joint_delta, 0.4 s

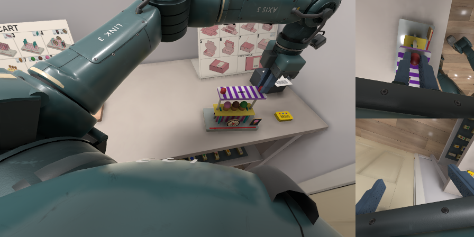R joints 151 70 -117 113 -60 111 -119, 331 -336 1143, 0 0 -100, 30 95 0, 110. L joints 101 2 -100 58 -76 88 -4, 541 -16 975, 0 1 -100, -86 -51 0, 16. Torso joints 357. Base. Head 31 53. Camera 93 38 1277, 52 31 -80, 51 -86 0

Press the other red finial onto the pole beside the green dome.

R497498499497499498498500 L492499476502507477498484 E500500
